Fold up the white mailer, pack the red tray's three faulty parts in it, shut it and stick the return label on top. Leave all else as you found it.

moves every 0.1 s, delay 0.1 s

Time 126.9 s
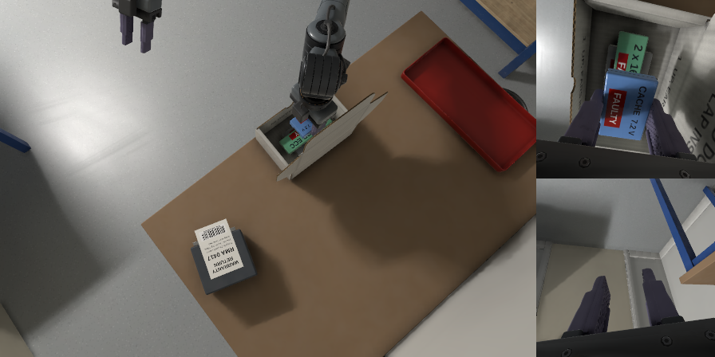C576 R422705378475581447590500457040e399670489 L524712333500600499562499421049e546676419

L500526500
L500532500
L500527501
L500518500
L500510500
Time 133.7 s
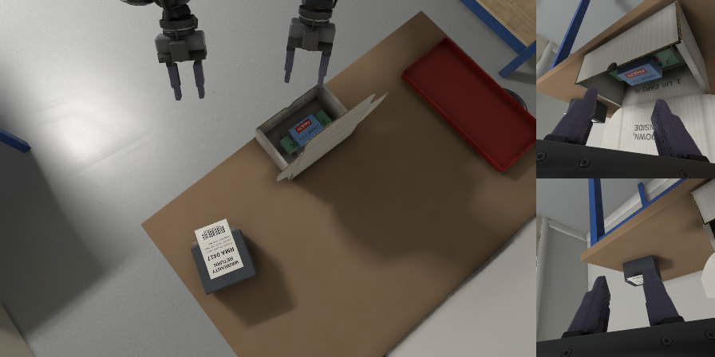C576 R461695339509571430599500512040e369656402 L523702353492577436599500486064e511678475

B521472579
B520473576
B519473573
B518475569
B517477565
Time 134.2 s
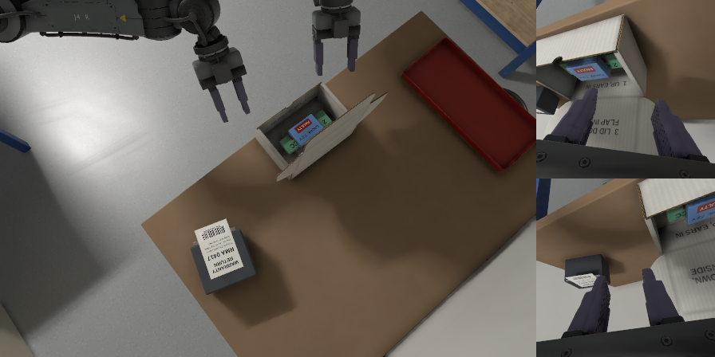C576 R486695329529571435591500541040e379656363 L541701361511577437599499516064e494678474

B515479559
B513481552
B511483545
B510486538
B506489530
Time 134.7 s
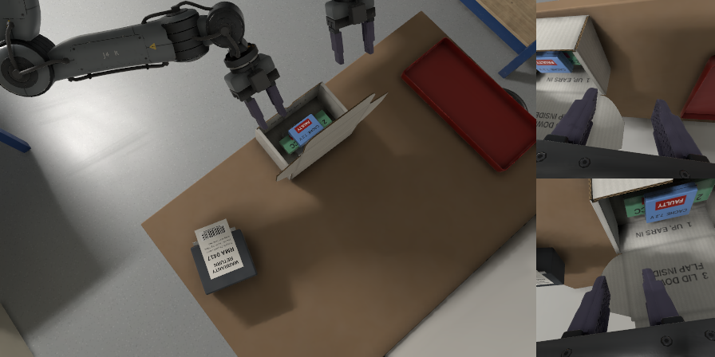C576 R505695327542571443580500560040e394656337 L552702370524577441593499537064e482678470

B502492521
B499495513
hold
hold
hold
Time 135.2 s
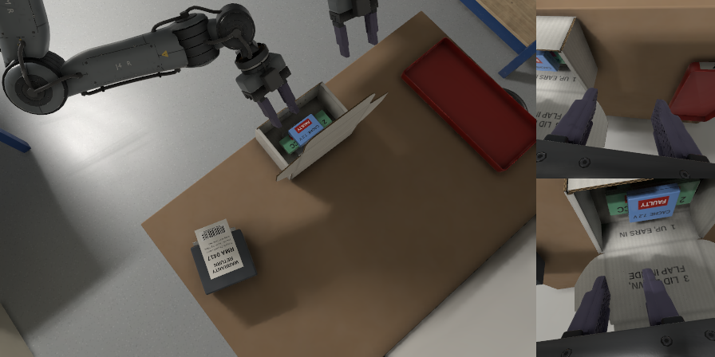C576 R511695328546571447576500566040e399656330 L555702375529577443590499544064e478678470

hold
hold
hold
Le513503510
Le526504520
Le531503521
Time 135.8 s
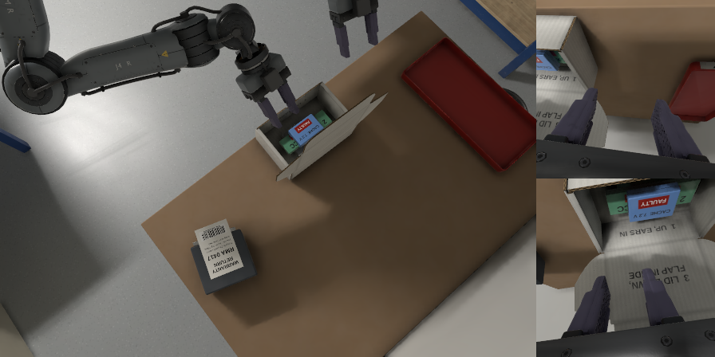C576 R511695328546571446576500565040e399656330 L555702374529577443590499544064e480679471

Le532502520
Le533500519
Le534498518
Le537496517
Le539494516
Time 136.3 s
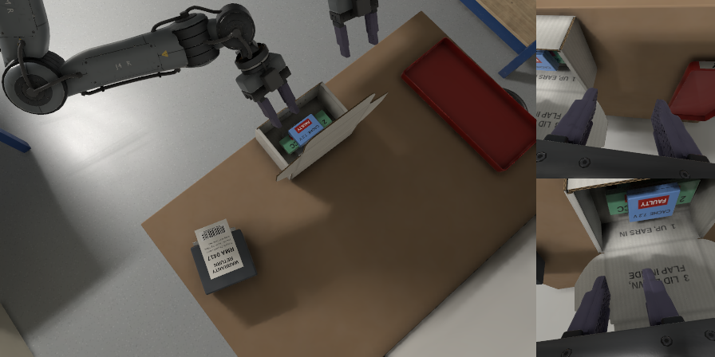C576 R511695328546571446576500566040e399656330 L555702375529577443590499544064e499679483

Le540491514
Le541489513
Le541486512
Le542483510
Le542481507
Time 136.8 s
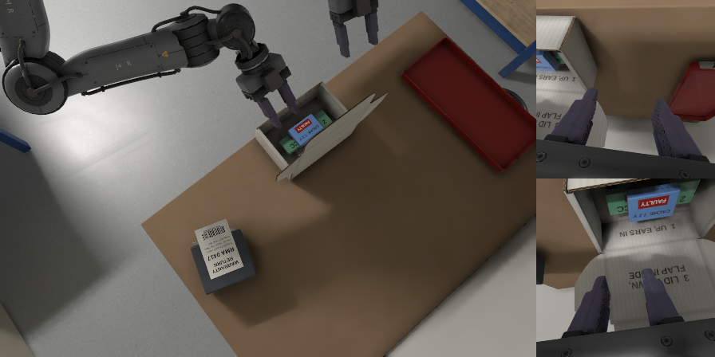C576 R511695328546571446576500565040e399656330 L555702375529577443590499544064e522673492

Le541479505
Le540477503
Le538476501
Le536475498
Le534474496
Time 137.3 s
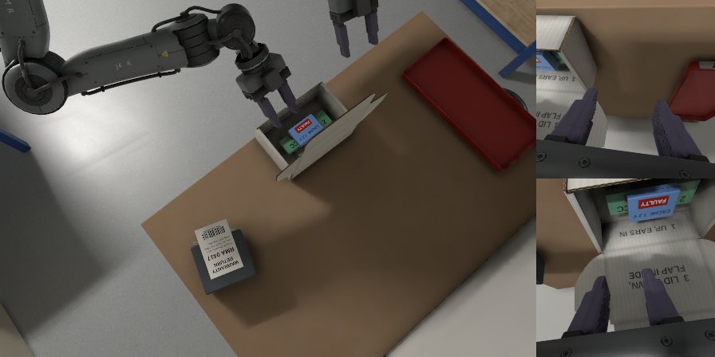C576 R511695328546571446576500565040e399656330 L555702375529577443590499544064e544661494

Le531474495
R500500500500500500494 L500500499500501500506e527474494
R500498501 L501499498499502500500e518481497
R501495503 L503498497498505500500e510488503
R501490506501501501500 L506496495496510500500
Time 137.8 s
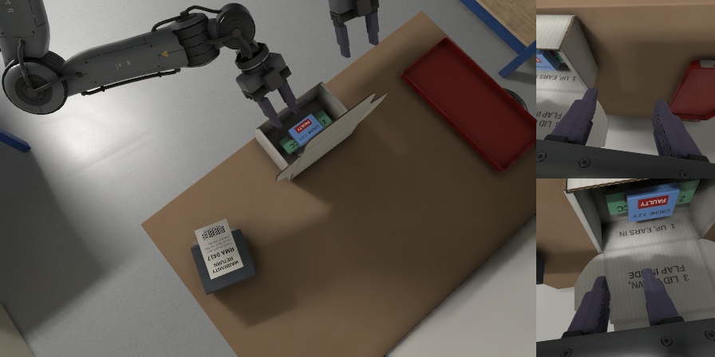C576 R511694328546571446576500565040e399656330 L555701374528576442590499543065e559648492

R501486508501501501494 L510494493494514500500
R502484510501501500500 L512492491493515500500
R502484509501502501494 L510492490492516500500
R502484508 L510492490492516499500
R502484510501501501494 L511492492492516499500
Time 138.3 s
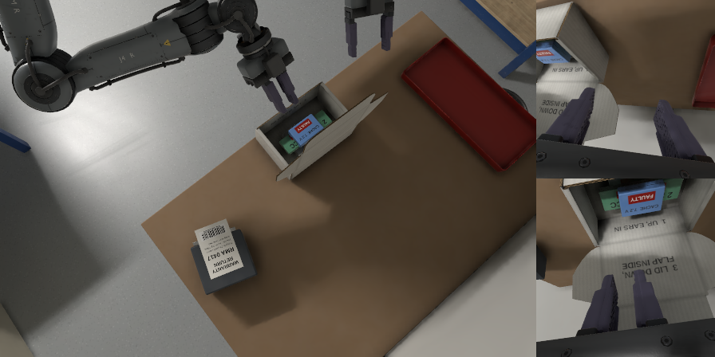C576 R512687332544572447577500564021e402659333 L560698370512569429598503519070e563642496

R502483510 L511492492493516499500
R502484509501502501494 L510492492493516500500
R504484508 L509493490493516500500
R506485506500501500497 L508494490494517499500
R510485504500501500500 L506495488496517499500
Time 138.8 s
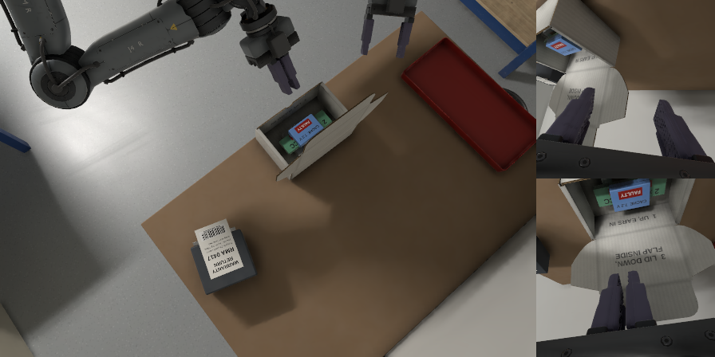C576 R513678338542574447578500562009e408661335 L566694365490558420599502488070e565638495

R513486502500501500497 L505496487498516500500
R518487500 L503498486499517499500
R521488497499500500500 L501500484500517499500
R523488495499500499500 L500500483502517499500
R524489495499500499500 L500500482503517498500
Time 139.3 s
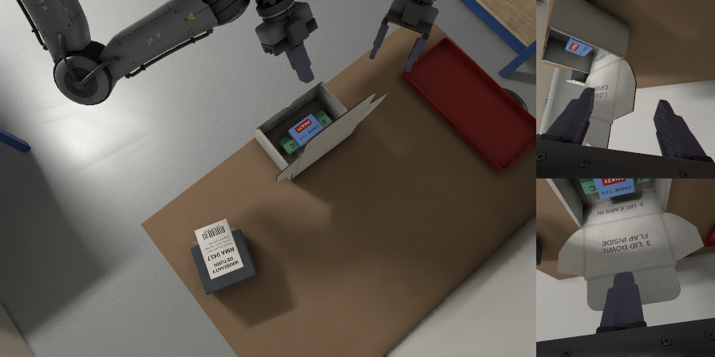C576 R521671339541573446579500561000e419661337 L568693358465555425590499457070e569638481

R525489495499500499500 L500501482503517498500
R525489495499500499500 L500501483503518499500
R524489495499500499500 L500501484502517499500
R523489495499500499500 L500500484502516498500
R518492497499500499500 L500501488502512498500
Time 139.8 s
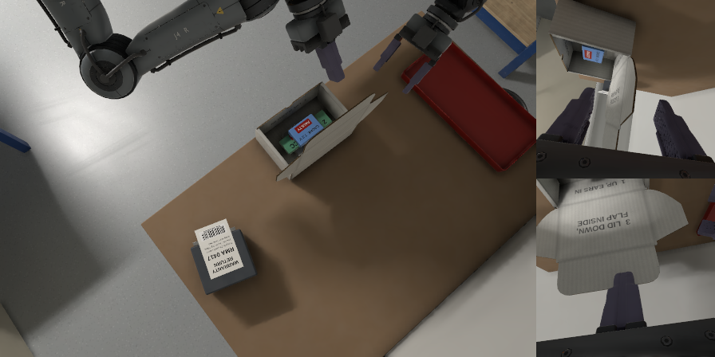C576 R535664336542572445579500561000e432658339 L568693349444559442571499430070e572631452

R511495498 L501500492502508499500
R505498500 L501501498
hold
hold
hold
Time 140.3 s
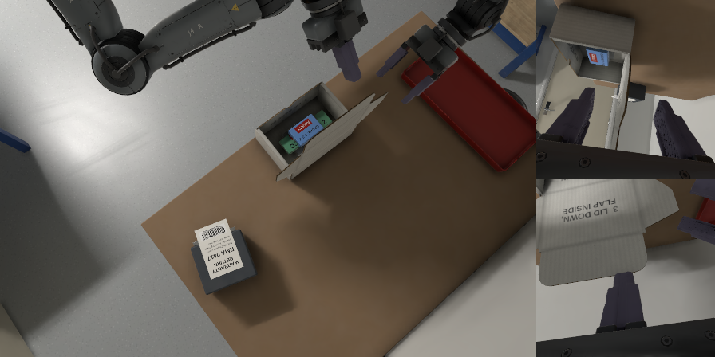C576 R540662334543571444579500561000e437656340 L568693345437561452561500421070e570624436

R503500495 L498503498
R508500490 L495506496
R513500484 L491510493
R517500478 L488512490
R518501476 L486513489
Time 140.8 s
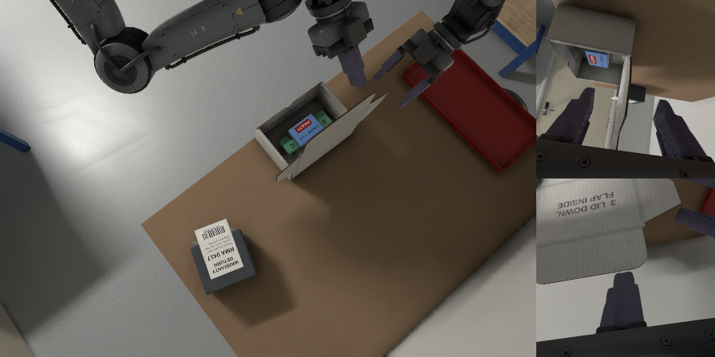C576 R544662330543571444579500561000e438656341 L566695343438561452561500421070e568625434

R517501477 L488513490
R513500483 L491510493500500499500
R509500490 L494506496
R504500496 L497502498
hold
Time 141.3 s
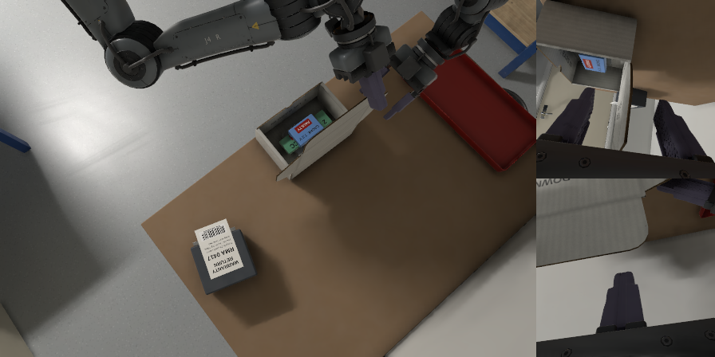C576 R552662320543571444579500561000e443654342 L560701339438562452561500421070e565628431

hold
hold
R501501499 L500500500499500500494
hold
R501501498
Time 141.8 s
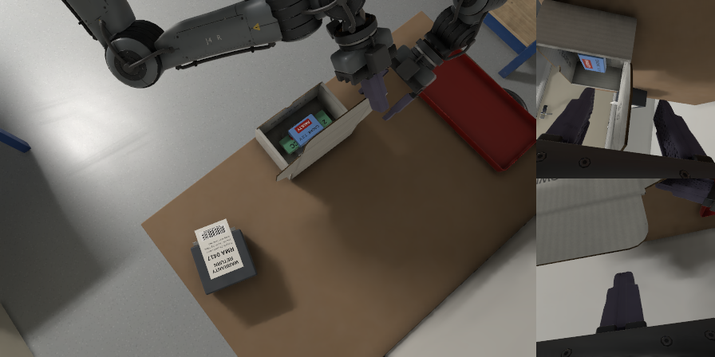C576 R552663320543571444579500561000e443654342 L560701339438562451561499421070e565628431

R502502498
R502503497
R502504498 L501500500501500500494
R500511499
R499517502 L500500499500500500494
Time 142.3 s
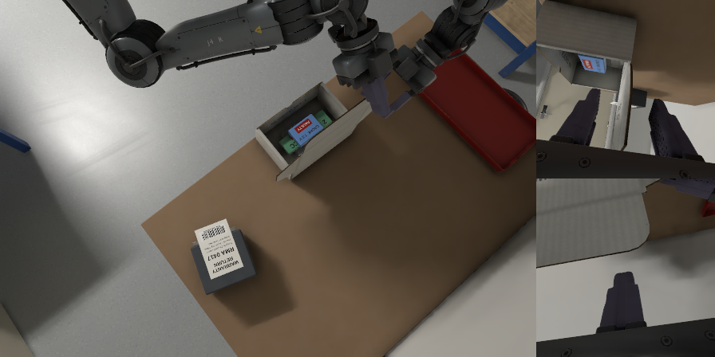C576 R553664319543571444579500561000e444654342 L560701339438562452561500421058e565628431

R493517508
R488511515 L499500501500500500494
R485506520
R484504521 L500500500500500500494
R484507521
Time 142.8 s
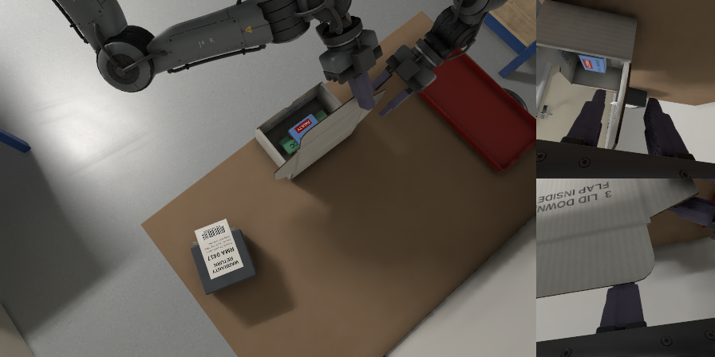C576 R548670325543571444579500561000e439656341 L560701339438562452561500421041e565628431

R485511519 L500500500500500500494
R487517516
R490524513 L500500500500500500494
R493531509
R496532505 L500500500500501500494
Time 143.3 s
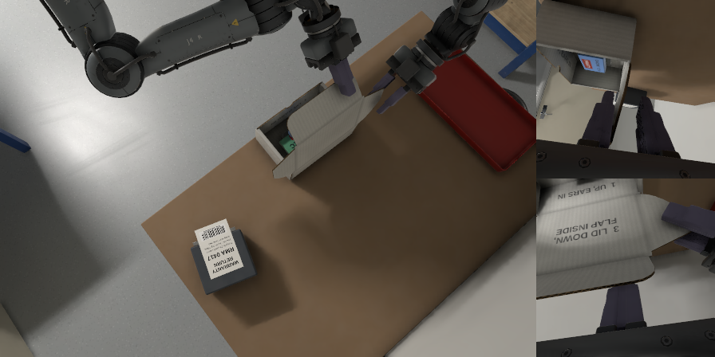C576 R541676334543570444579499561000e433657339 L560701338438562452561500421029e565628431

R499531501
R501529498 L501498499500500500494
R503528496
R502532496 L501498500500499501500
R503532494
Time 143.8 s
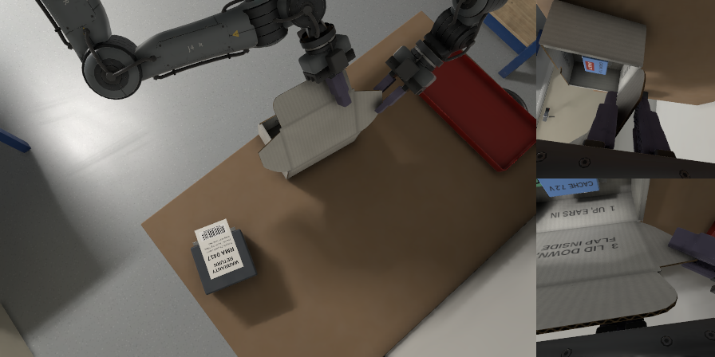C576 R542689334544570444579498561000e431657338 L560702338438562452560497420023e565628430

R502527494
R492516506 L500496501504498503504
R480505522
R474495530
R473490534499498502500 L509496496504494502504
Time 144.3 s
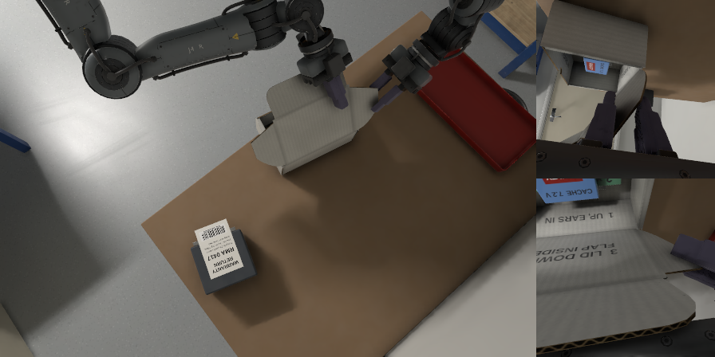C576 R539691336543570444580498560000e430658338 L558702340436561453556496417025e565629431

R479493529 L511496494
R484496523 L514498493505492499504
R489500519
R492502514 L514499494504492498504
hold
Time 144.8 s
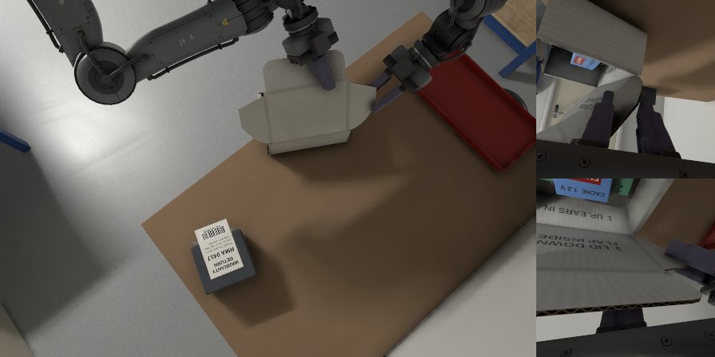C576 R533688344544569443580499560000e429654333 L559702339436561453558498418026e564628429

L502499499501497500494
hold
hold
hold
R500500500500500500500 L500500500
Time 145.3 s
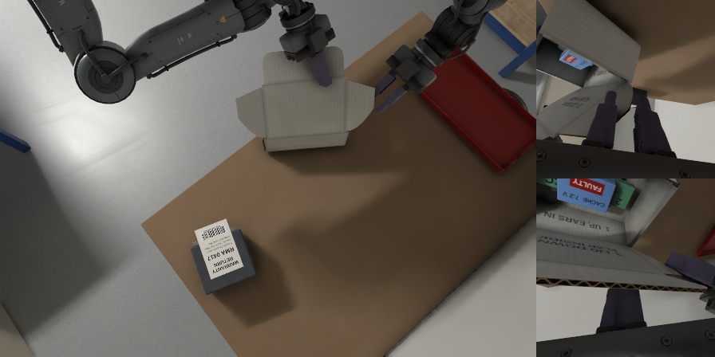C576 R532688345543570444579500561000e429655334 L560701339438562451561499421023e565628431

L500500500500500500494
hold
L500500500500500500496
hold
L500500500500500500497
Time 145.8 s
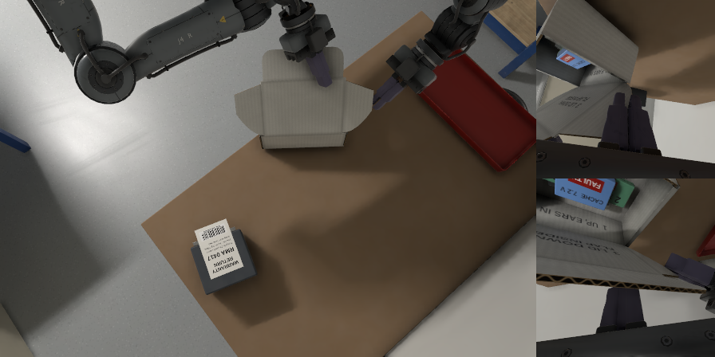C576 R532688345543570444579500561000e429655334 L560701338438562451561499421005e565628431

R500500500 L500500500500500500540
R500497499 L499500500500500500540
R500494497 L499500500500500500540
R500489495 L500500501500500500540
R500486493 L500500501500500500540
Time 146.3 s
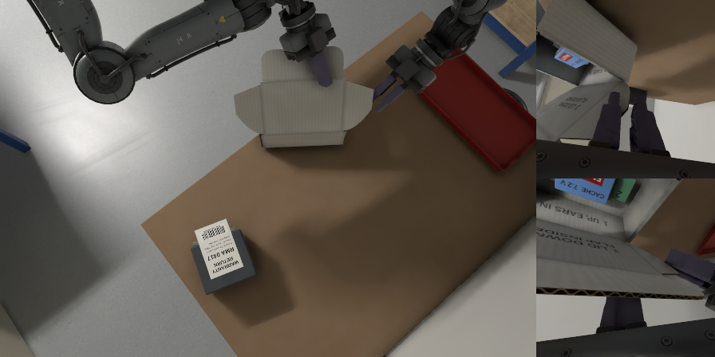C576 R532686344543570444579500561000e428655334 L560701338438562451561499421023e565628431

R500485492 L500500500500500500539
R500484492
R500484491
R500483491
R500483490
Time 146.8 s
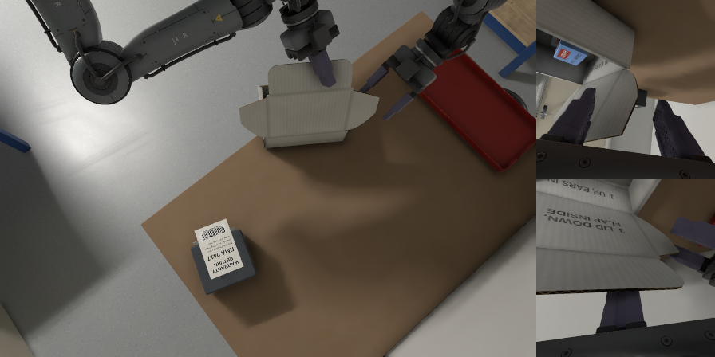C576 R532677340543571444579500561000e427656334 L560701338438562451561499421070e565628431

R501482489
R501482489
R500481489
R500482490
R501484491
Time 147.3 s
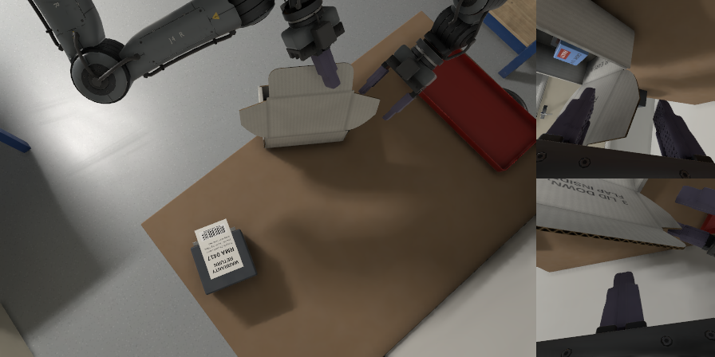C576 R532667334543571444579500561000e427657336 L560701339438562451561499421070e565628431

R501489493
R500493495
hold
R500499499
hold
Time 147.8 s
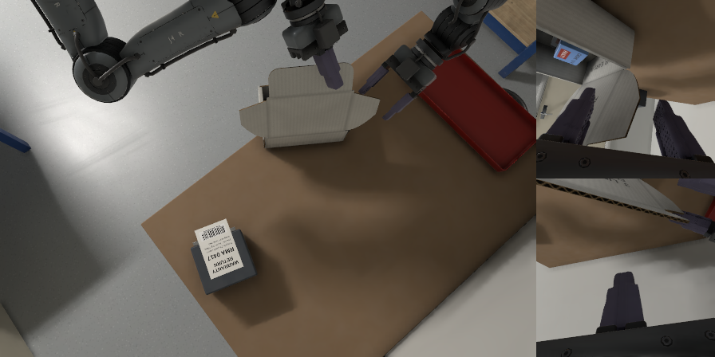C576 R532663331543571444579500561000e428657336 L560701339438562451561499421070e565628431

hold
L499500500499503500500
L498498500497506499500
L497495499494510498500
L496495500492514497500
L496494500491516496500
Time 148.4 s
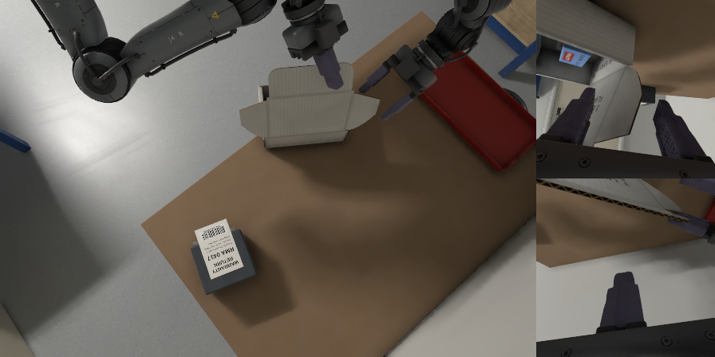C576 R532663331543570444579500561000e428657336 L559700339434560455551493415070e564626427

L496493500492516496500
L496493500492516497500
L496494500492516497500
L495496500492515497500
L494497500493514497500
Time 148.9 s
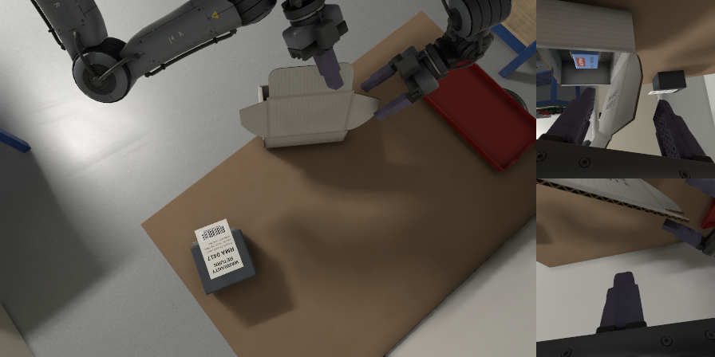C576 R532663331543570444579500561000e428657336 L557696338426558467523475406070e558619415

L492501499495510498500
L490505497497505499500
L491506497
L494504498
L497502499500500500500
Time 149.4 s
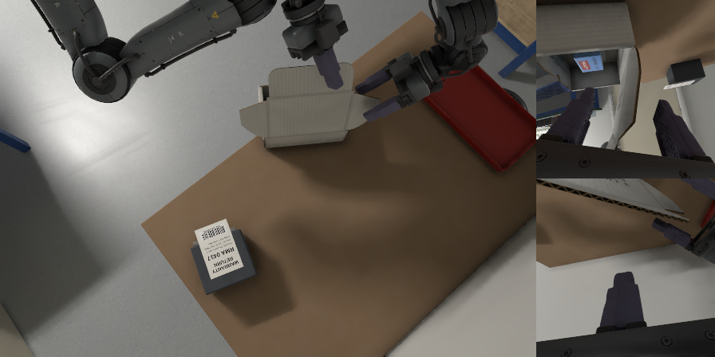C576 R532663331543570444579500561000e428657336 L552697337424558473510469406070e555619412

hold
L500501500
hold
L500500500500500500460
L500500500500500500460
L500500500500500500460
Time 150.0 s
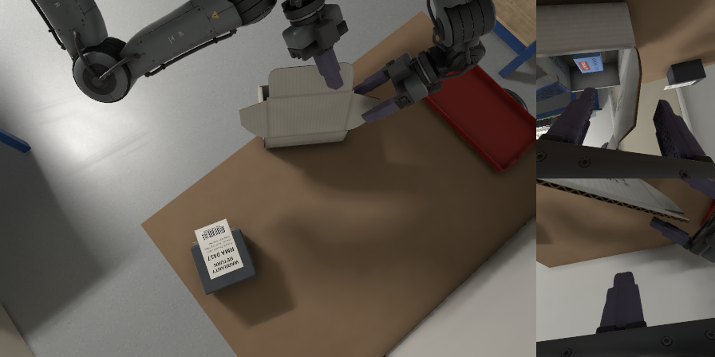C576 R532663331543570444579500561000e428657336 L552698337423558473510469406070e555619412

hold
L500500500500500500460
L500500500500500500460
hold
hold
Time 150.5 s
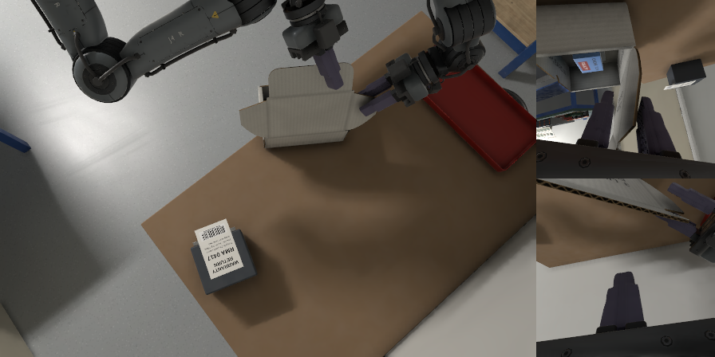C576 R532663331543570444579500561000e428657336 L552698337424558473510469406030e555619412

hold
hold
hold
hold
hold
L501500500501499500500
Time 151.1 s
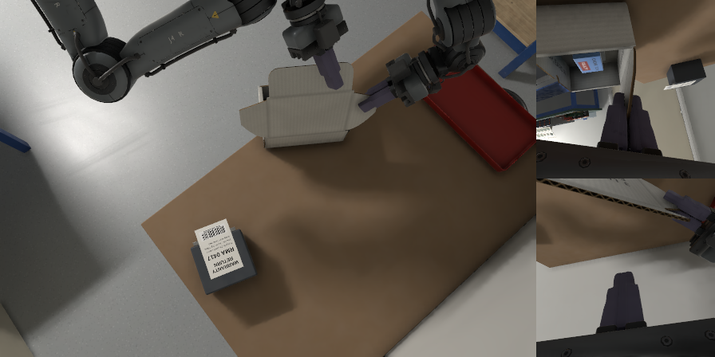C576 R532663331543570444579500561000e428657336 L552698337423558473510469406006e555619412

L502499500502497500500
R501500500499500499500 L503499499503494500500
R502500500498500499500 L505499498504492500500
R505499499497500497500 L506499498504491500500
R509499498495500496500 L506499498504491500500
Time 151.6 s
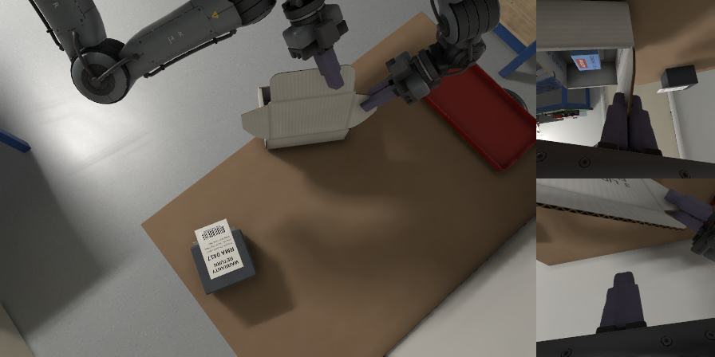C576 R533663331544569442579500561000e428656335 L553697337425559469519474405006e556619413

R511499498493499495500 L506499499505491500500
R511499498493499494500 L506499499505491501500
R511499498493499494500 L506499499504490501500
R511499498493500494500 L505500499504490501500
R511498499493500494500 L506500499505491501500
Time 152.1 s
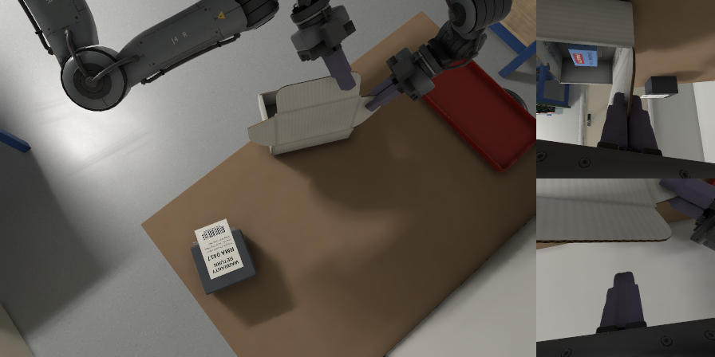C576 R538662330551556435579500562000e430645326 L556697337430560462535483408006e560620418

R511498499492499494500 L505500499505491501500
R511499498492499494500 L504500499504491501500
R511499499493499494500 L505500500504491502500
R511499499493500494500 L505499500504491502500
R511499499493500495500 L504499499504491502500
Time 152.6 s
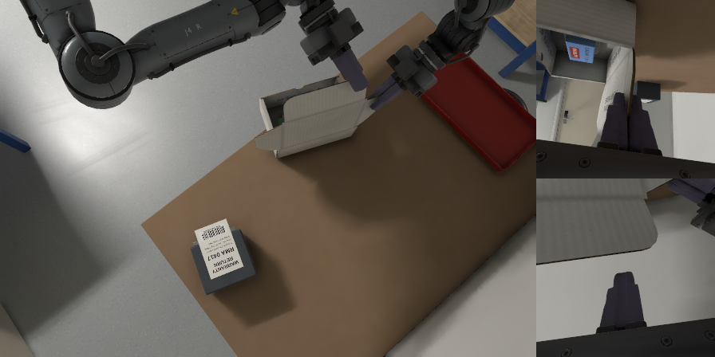C576 R545662329558539428578500562000e439628319 L558697337435561456551492414006e564624425

R511499500493499495500 L504499500504491503500
R509499499494499495500 L503499500504492503500
R507498498495500496500 L502499500502494503500
R504499498497500498500 L501499500501496502500
R502499500499500499500
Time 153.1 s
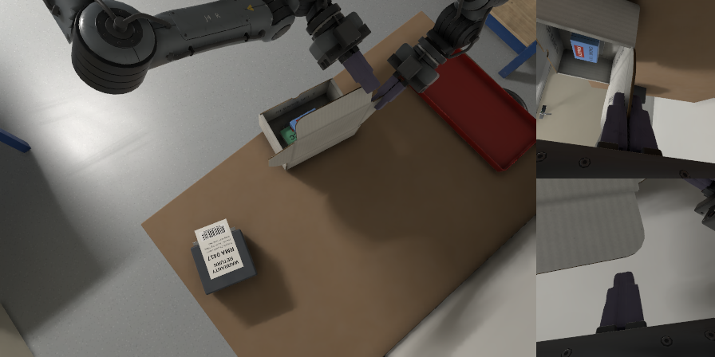C576 R550661328561525425578500563000e449615320 L560697337439563451562499422006e566627432

hold
hold
hold
R498504501499502500500
R497509503499505500500
R496513507499506499500
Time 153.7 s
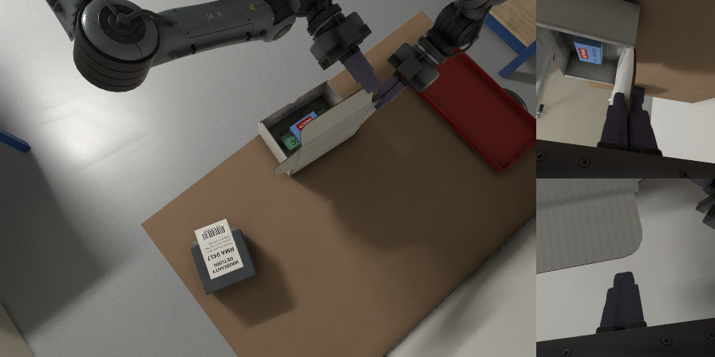C576 R549662328560524424579500562000e451614321 L560697337439563451563499422006e566627432

R493516509499506499500
R492514511500504500500
R491514513
R490518514
R491519512
